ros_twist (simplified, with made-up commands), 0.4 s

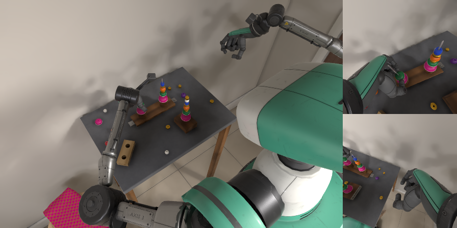R 515 -274 208, -12 41 -90, 99 0 -14, 17, tips 17 24 106, 17 69 108, 7 44 74, -10 40 66, -21 39 60. L 604 99 81, -12 -31 -94, -99 1 12, 17, tips 17 -24 107, 17 -68 108, 6 -44 68, -10 -42 60, -22 -41 55. Base. Camera 39 348 841, 48 -34 -81, -59 -81 -1

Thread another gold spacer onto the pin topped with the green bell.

right_twist: {linear: {x: 0.000, y: 0.000, z: 0.000}, angular: {x: 0.00, y: 0.00, z: 0.00}}
right_gripper: {position: 0.017}
right_thumb: {thumb_x: 0.000, thumb_y: 0.000, thumb_z: 0.000}
right_index: {index_x: 0.000, index_y: 0.000, index_z: 0.000}
right_middle: {middle_x: 0.000, middle_y: 0.000, middle_z: 0.000}
right_ring: {ring_x: 0.000, ring_y: 0.000, ring_z: 0.000}
right_little: {little_x: 0.000, little_y: 0.000, little_z: 0.000}
left_twist: {linear: {x: -0.001, y: 0.003, z: 0.006}, angular: {x: 0.00, y: 0.00, z: 0.00}}
left_gripper: {position: 0.023}
left_thumb: {thumb_x: -0.002, thumb_y: 0.009, thumb_z: 0.000}
left_index: {index_x: -0.002, index_y: -0.009, index_z: -0.002}
left_middle: {middle_x: 0.000, middle_y: 0.003, middle_z: 0.014}
left_ring: {ring_x: 0.001, ring_y: -0.001, ring_z: 0.010}
left_little: {little_x: 0.002, little_y: 0.003, little_z: 0.011}
cmd_vel: {linear: {x: 0.000, y: 0.000}, angular: {z: 0.000}}
